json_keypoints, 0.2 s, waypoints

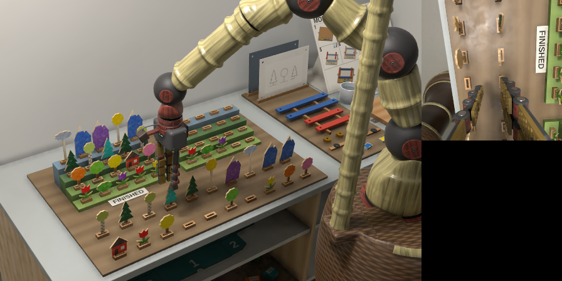R 298 533 137, 0 0 -100, 95 31 0, 30. Base. Camera -1031 849 1155, 80 -26 -55, -28 -96 4
{"arm": {"points": [298.5, 533.7, 256.8, 274.5, 525.8, 136.8, 322.1, 541.1, 136.7]}, "base": [0.0, 0.0, 0.000]}

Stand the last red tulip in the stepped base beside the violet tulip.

{"arm": {"points": [259.8, 568.9, 245.7, 235.4, 561.7, 125.8, 282.9, 577.3, 125.6]}, "base": [0.0, -0.1, 0.000]}
